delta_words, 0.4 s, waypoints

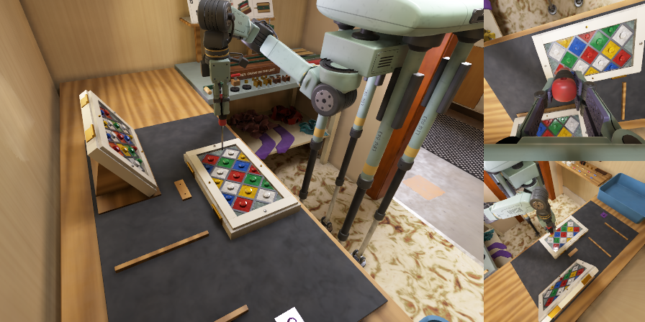R -56 370 751, 3 100 3, 25 2 -97, 31. Base. Camera 622, 2 61 79, 100 -3 0

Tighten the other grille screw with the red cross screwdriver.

R left 28 down 7 away 48 tipnear 1 ccw 28 tipright 1 close 9 B500500500
